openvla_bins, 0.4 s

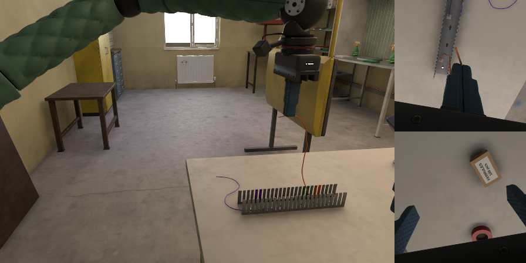R 286 118 304, 0 94 35, -21 -35 91, 110. L 202 -46 587, 0 93 36, -12 -35 93, 0. Camera 1256, 0 -94 -35

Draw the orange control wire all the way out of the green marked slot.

127 128 128 128 128 128 255 72 162 110 128 129 130 0
